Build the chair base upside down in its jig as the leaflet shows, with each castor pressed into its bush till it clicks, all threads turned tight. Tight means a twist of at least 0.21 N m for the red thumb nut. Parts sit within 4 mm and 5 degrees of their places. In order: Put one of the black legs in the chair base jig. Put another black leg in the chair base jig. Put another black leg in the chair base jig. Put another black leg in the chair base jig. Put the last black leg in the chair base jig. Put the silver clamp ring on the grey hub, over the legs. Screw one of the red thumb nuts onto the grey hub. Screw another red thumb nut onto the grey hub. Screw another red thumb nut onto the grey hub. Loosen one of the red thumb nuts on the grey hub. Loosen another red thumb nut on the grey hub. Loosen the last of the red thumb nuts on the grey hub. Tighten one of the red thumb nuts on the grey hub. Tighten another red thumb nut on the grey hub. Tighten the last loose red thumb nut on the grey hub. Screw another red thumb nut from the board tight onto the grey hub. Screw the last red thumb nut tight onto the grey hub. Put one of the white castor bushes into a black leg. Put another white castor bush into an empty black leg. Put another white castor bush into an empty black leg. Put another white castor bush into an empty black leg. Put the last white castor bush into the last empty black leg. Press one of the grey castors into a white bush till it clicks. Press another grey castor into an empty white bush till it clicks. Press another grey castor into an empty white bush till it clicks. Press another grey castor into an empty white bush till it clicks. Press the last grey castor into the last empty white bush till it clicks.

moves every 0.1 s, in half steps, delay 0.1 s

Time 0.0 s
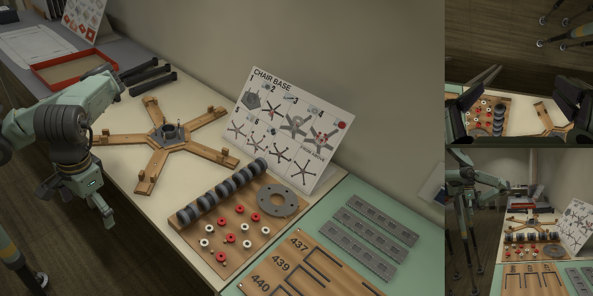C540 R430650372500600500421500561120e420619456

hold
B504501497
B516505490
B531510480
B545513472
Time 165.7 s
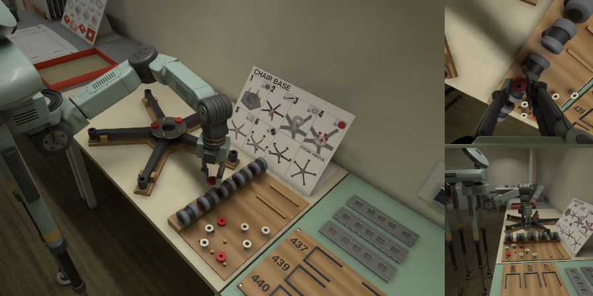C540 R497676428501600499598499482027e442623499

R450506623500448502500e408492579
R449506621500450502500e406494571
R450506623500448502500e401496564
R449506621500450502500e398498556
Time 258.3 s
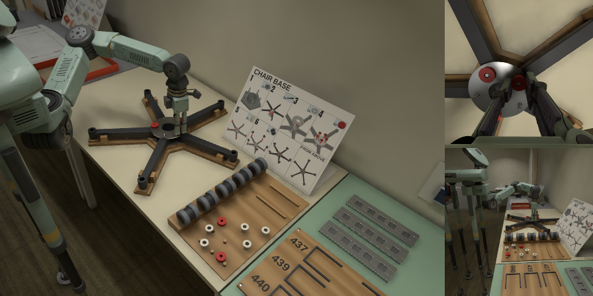C540 R467686498499600500541501409026e383624531

R502500500500470498500e503532512
R502500500500462498500
R502500500500462498500
R502500500500462498500
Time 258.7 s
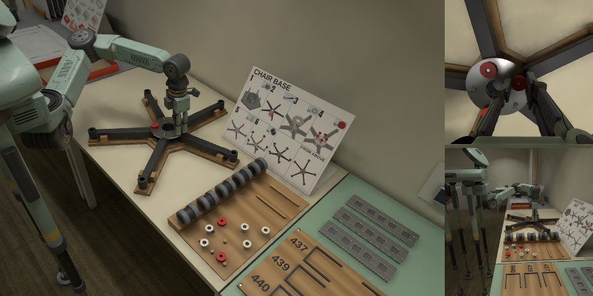C540 R467686498499600500558501419026e384627533

R502500500500464498500
R502500500500464498500
R502500500500462498500e496496498
R500500500500462498500e498512504
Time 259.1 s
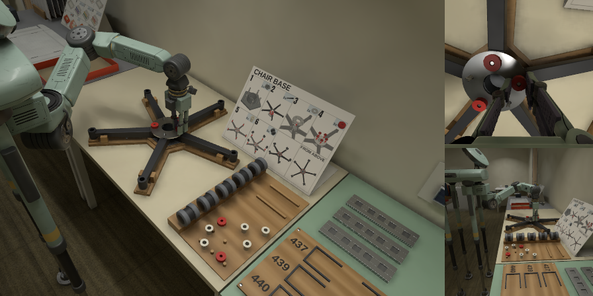C540 R467686498499600500577501436026e384624532

R500500500500462498500e501524508
R500500500500462498500
R500500502500466498500
R500500502500478498500
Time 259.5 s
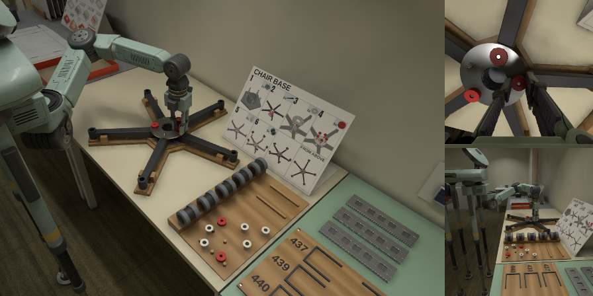C540 R467686498499600500591501459026e384627533

hold
hold
R500500500500454498500e496496498
R500500500500408498500e498506502
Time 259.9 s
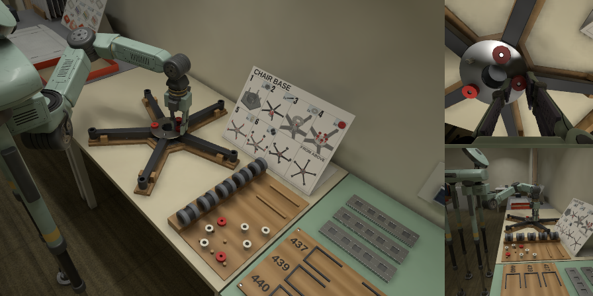C540 R467686498499600500594501465026e384626532

R500500502500386498500
R500500502500388498500e495486494
R498500502502384500500e498496498
R498500500502394500510
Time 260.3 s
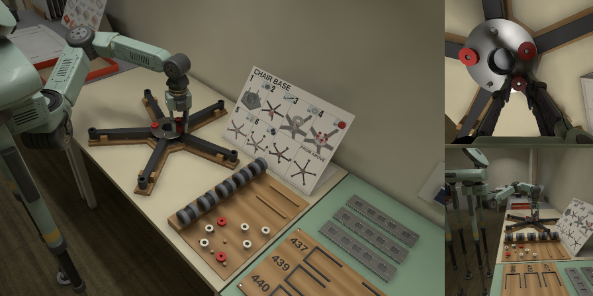C540 R467686498500600499590500544026e383624532

R498500500502432500500e500490496
R498500500502472500500
hold
R500500500500500500500
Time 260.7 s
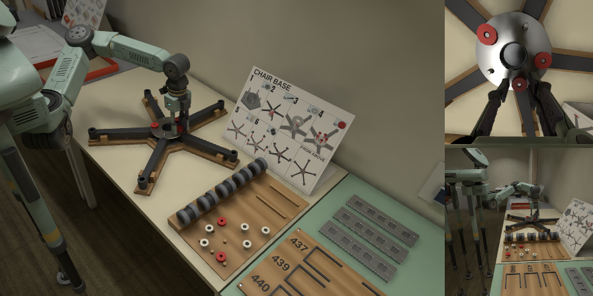C540 R467686498500600500565500576036e383623531

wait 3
R500490500
R500480500
R500472500500502500500
R500474500500506500500
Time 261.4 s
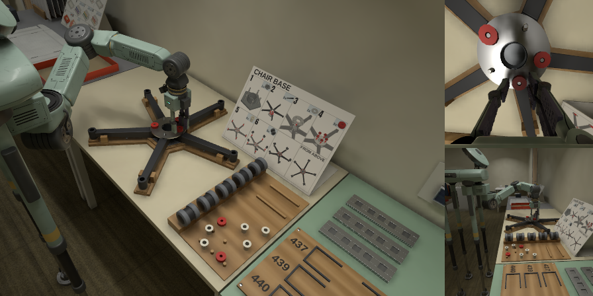C540 R467684498500600500565500576036e383622531

R498484498500520500500
R496496496500536500500
R493500495500558500500
R493500495500576500500e503532512
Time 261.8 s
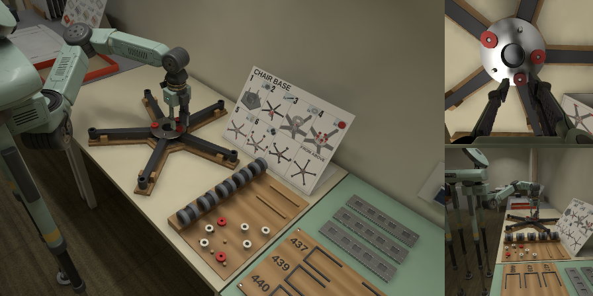C540 R467680497500600500575500567036e382622531

R491500493500588500500
R489502493500590502500
R489500493500594502500
R491500491500594500500e505536509
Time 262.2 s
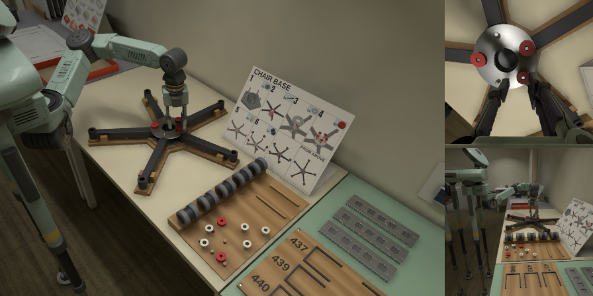C540 R465680496500600500599500515036e383628533

R491500491500594500500e505536509
R491500493500592500515e501522506
R491500493500592500500e498508502
R489502493500588500500e492488497
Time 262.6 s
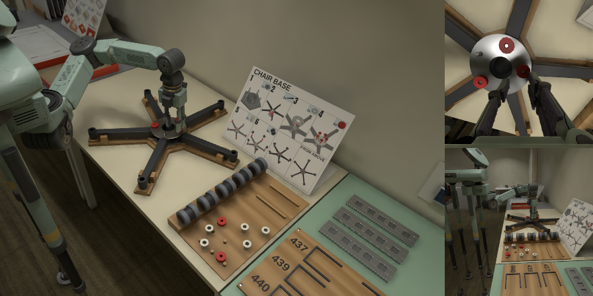C540 R463680495500600500587500451036e383635535

R491502495500574500500e492488497
R494502497500558500500
R498506498500536500500
R498512498500518500500
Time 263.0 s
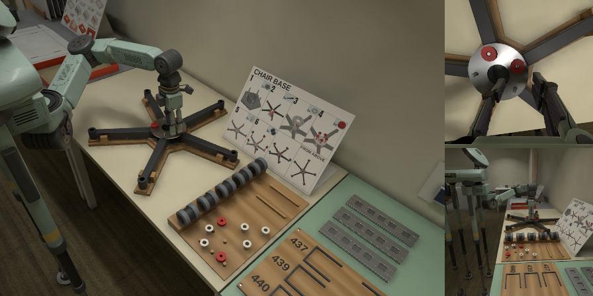C540 R461680494500600500553500415051e382634535

R500512498
hold
hold
hold
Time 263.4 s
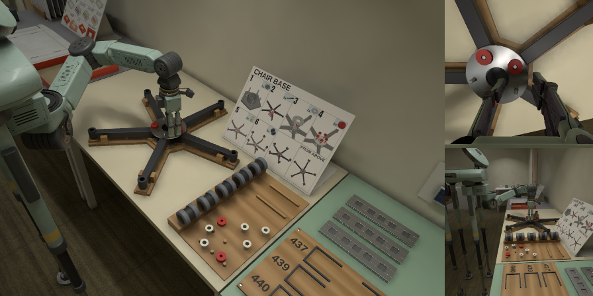C540 R461682493500600500542500409051e382636535

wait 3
R500510502
R500520502
R500528502
R500526502
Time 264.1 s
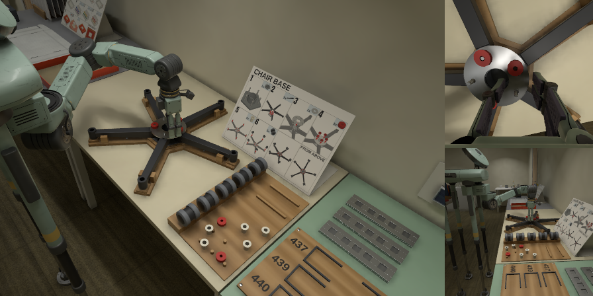C540 R461684493500600500542500409051e382636535

R500516500
hold
hold
R500500500500500500487
hold
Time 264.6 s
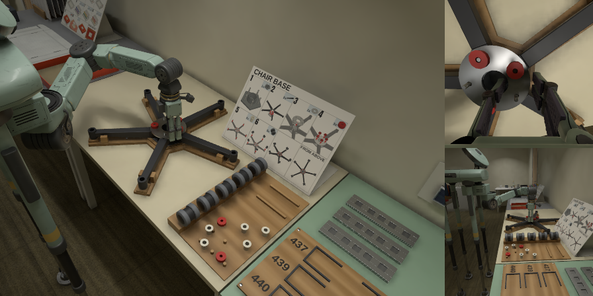C540 R461688494500600500542500409051e382638536

hold
hold
hold
hold
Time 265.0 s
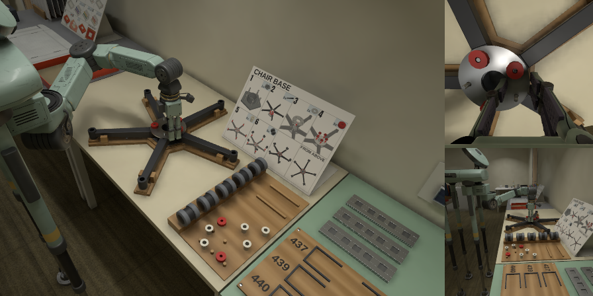C540 R461688494500600500542500409042e382638536

R500500500500500500495
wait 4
R500502500
R498502500500502500500
hold
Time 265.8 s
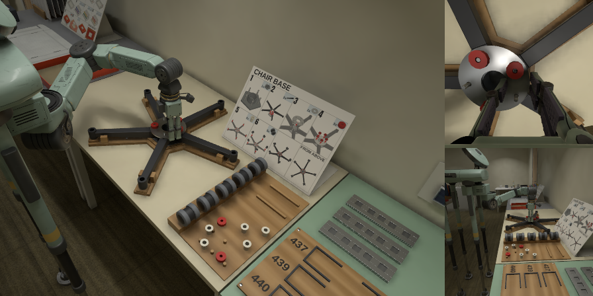C540 R461688494500600500542500409042e382638536

R498504500
R498504500500502500500
R498502500500502500500
hold
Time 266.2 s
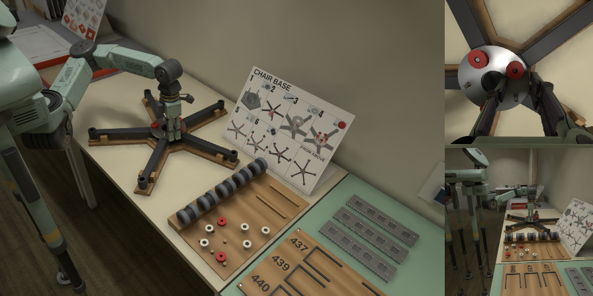C540 R461688494500600500541500409042e382638536

R500502500
hold
R500504500
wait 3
R500504500500500500510
R500504500500500500508
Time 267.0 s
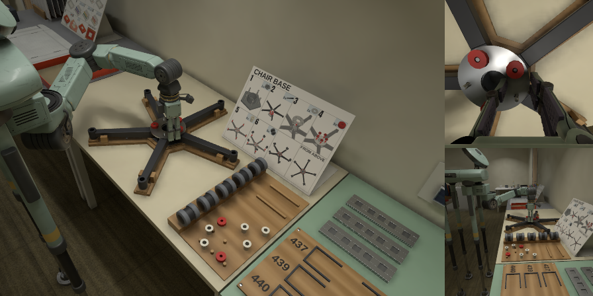C540 R461688494500600500541500409042e382638536

hold
hold
hold
hold
R500488500
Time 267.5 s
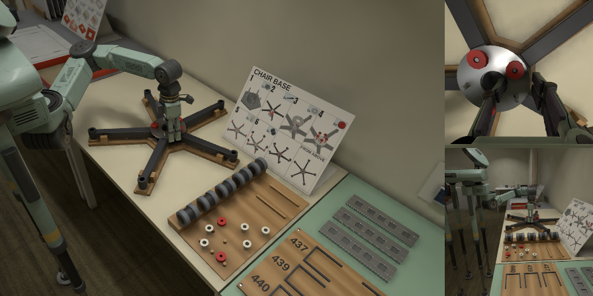C540 R461689494500600500541500409050e382638536

R500476500500500500486
R500462500
R500458500500498500500
R502468500500490500500
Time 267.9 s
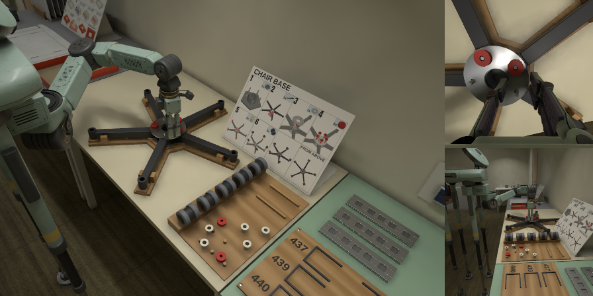C540 R461683493500600500541500409038e382636535

R504486502500478500500
R506498503500458500500
R507500505500436500500
R509500507500418500500e497476494
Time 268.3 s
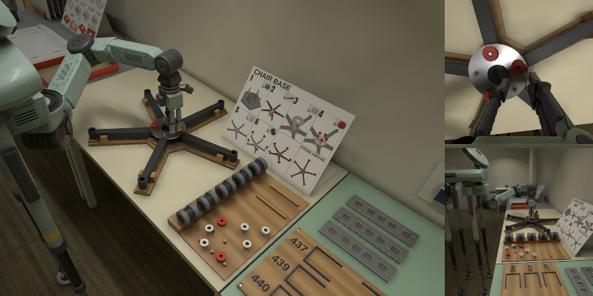C540 R462680494500600500559500420036e382632534

R511500507498408500500
R511500507500404500500
R511500507500402500500
R509500507500404500500e502490496
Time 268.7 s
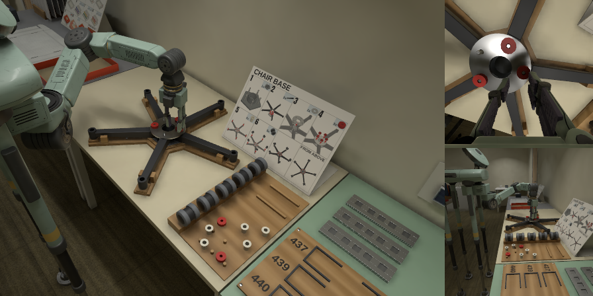C540 R463680495500600500593500464036e382626533

R511500509500404500500e504502502
R511500509500404500500e504492498
R511500507500408500500e501472490
R509500505500422500500e501482492
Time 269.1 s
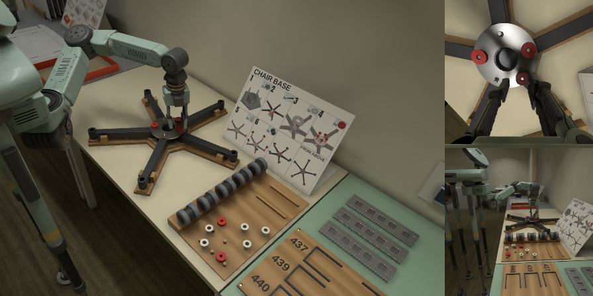C540 R466680497499600500592501539036e382623532

R507500505500438500500e504506502
R504510502500462500500e505524509
R502520500500482500500
R500526500
